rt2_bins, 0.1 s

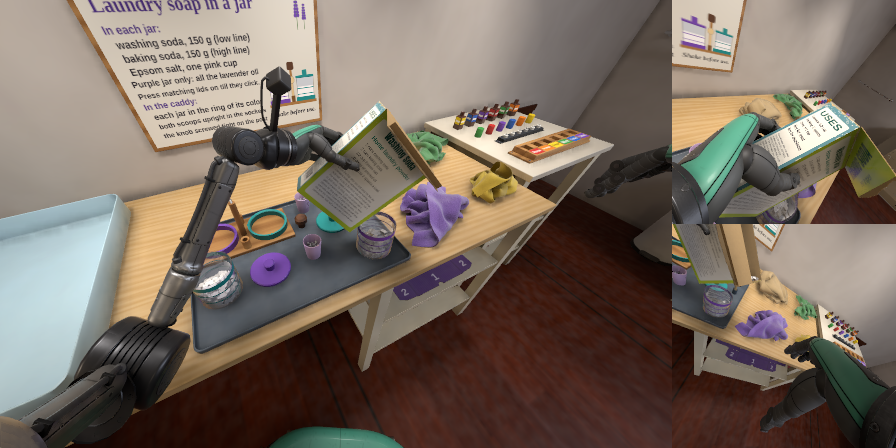R 397 -391 282, 0 1 -100, 97 25 0, 96, tips 15 -12 123, 21 106 124, 4 106 125, -13 107 122, -28 104 102. L 581 -4 262, 7 -88 -47, -100 -8 1, 49, tips 14 -13 125, 21 -77 125, 3 -76 125, -13 -76 121, -28 -75 109. Base. Head 3 37. Camera 142 4 498, 72 4 -70, 5 -100 -1

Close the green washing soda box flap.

0 128 128 128 128 128 128 0 128 128 128 128 128 128 128 128 128 128 128 128 128 128 128 128 128 128 128 128 128 166 128 128 128 128 128 128 128 128 128 128 128 128 128 128 128 128 128 128 128 128
